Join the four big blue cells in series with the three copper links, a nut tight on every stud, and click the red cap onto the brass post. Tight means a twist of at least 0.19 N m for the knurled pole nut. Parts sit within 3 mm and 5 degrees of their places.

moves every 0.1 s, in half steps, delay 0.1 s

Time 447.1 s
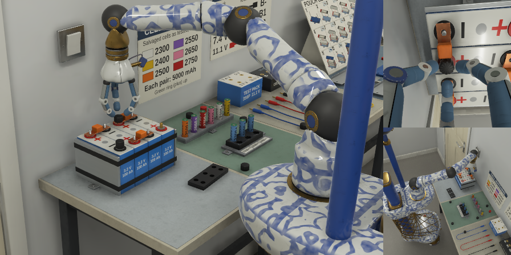C525 R452676646500600500539500408028t500478646i519511647m481511646e532611632

hold
R500502500
hold
Rt500505500i495497500m504497500
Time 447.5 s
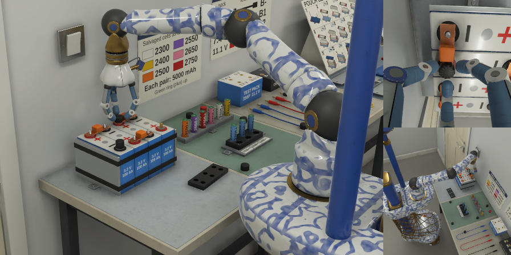C525 R452678646500600500540500408028t500478646i519511647m481511646e532612633

Rt500511500i490494500m509495500
Rt500509500i493495500m507496500
Rt500506496i491494494m509495495
Rt500516489i478487483m522487484
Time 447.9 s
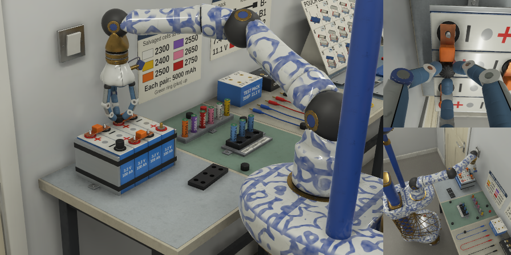C525 R452677646500600500540500408019t500483647i515509648m484509647e532612633

Rt500525482i468481472m532482473
Rt500522486i472484478m528484478
Rt500518489i474486480m525486481
Ri473485479m526485480
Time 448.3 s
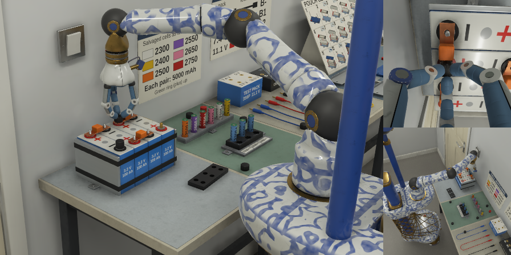C525 R452677646500600500540500408010t500487643i512506644m488507644e532612633

Rt500519488i472485478m527485479
Rt500520488i471484477m527485478
R501504503500524500500
R501504503500566500500
R501504503500598500500
R501504503500608500500e500492496
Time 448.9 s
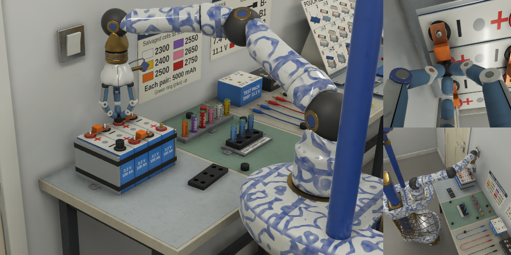C525 R452677646500600500510500400010t500488643i513506644m489507644e532611632

R501504503500608500500
R502504501500608500500
R502504501500610500500
R503504502500610500500
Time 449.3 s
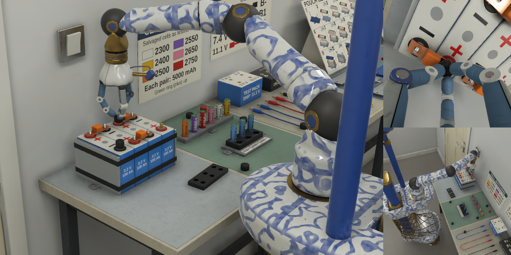C525 R452677646500600500428500431010t500488643i513506644m489507644e531607630

R503504502500610500500e500488493
R502504501500608500500
R502504501500598500500
R503504499500580500500
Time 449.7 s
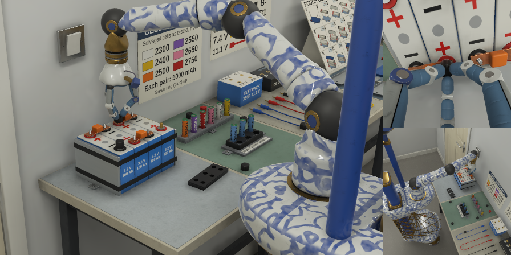C525 R452677646500600500400500501010t500488643i513506645m489508644e530604628

R503504499500568500500
R503504499500564500500e499496497
R503504499500564500500
R503504499500564500500
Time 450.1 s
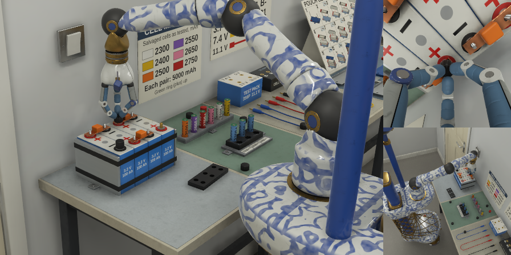C525 R452677646500600500409500542010t500488643i513506645m489508644e530603627

R503504499501564498500
R501504498501564498500
R501504498498556499500
R501504498498540499500
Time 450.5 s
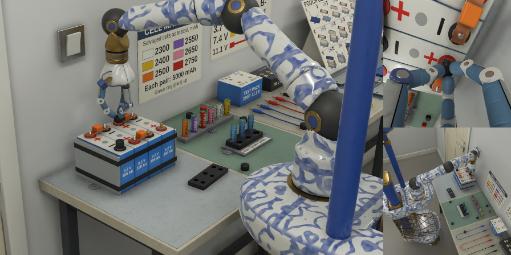C525 R452677646499600500441500580011t500488644i514504645m490509644e529600624

R500500500500494500500
hold
hold
hold
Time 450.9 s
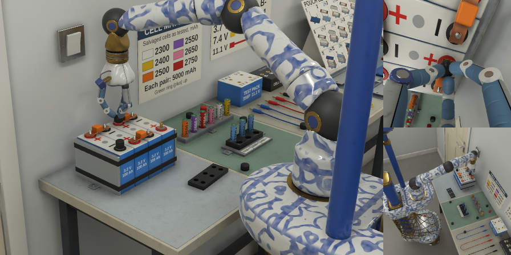C525 R452677646499600500438500579010t500488644i513505645m489509644e529600624

hold
Ri470486476
Rt500514491i476490483m520486484
Rt500501499i492498495m505495496
Rt500490503i505506501m492502502
Rt500488503i508508501m489504502
Rt500486504i509509503m488505503
Rt500493502i505504502m493504502
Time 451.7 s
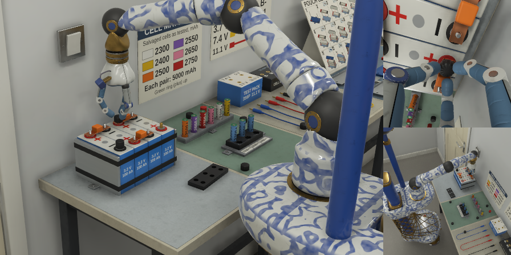C525 R452677646499600500438500579028t500477646i519511646m482510645e529600624

Rt500499500m495503502
Ri500499500m495502502
Rm495503502
Rt500501500
Rm495503502
hold
R502500501t500498500i502501500m493504502
R511486505t500497500i503502500m491505502
R526470512502500501500t500497500m491505502
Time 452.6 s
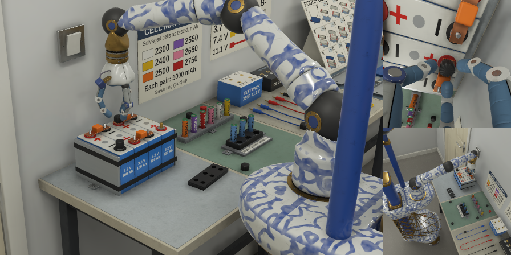C525 R452677646500600500438500579033t500476647i521512647m479512646e529600624

R553468525506496506500m499501500
R583478537510490514500m503498499
R603490542517486518500e621426504
R612496543521484518500m503498499e622430490
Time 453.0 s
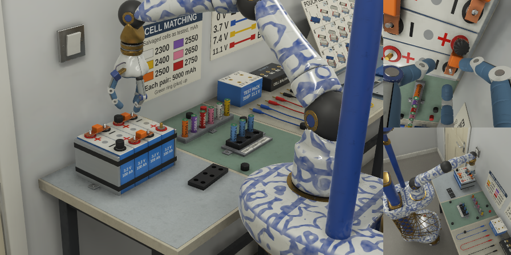C525 R466671653492600506435490576041t500473647i524514647m474515647e549586625

R612502543525484516500e613434472
R612506543529482514500e598440458
R614508544532480509500e582448450
R614506544533480504500
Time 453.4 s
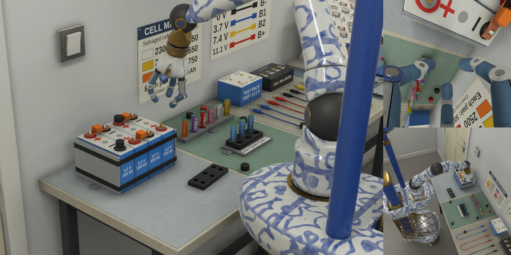C525 R490672663478595525429468562039t500473647i524514647m476514647e571573617

R611506545530482498500
R610508547527482491500
R609508548520482484500
R609506548514482478500
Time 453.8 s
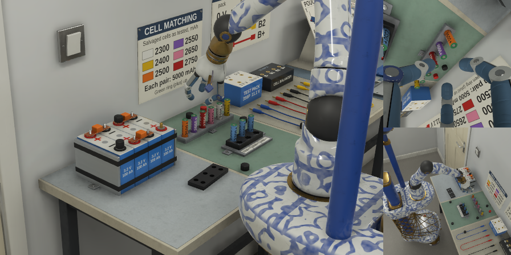C525 R512673672475588540421458545039t500473647i524514647m476514646e578567609

R611506549509482475500e548506502
R611506549505482474500e556512509
R611506549497482475500e564520519
R610504551491482473500e569530530
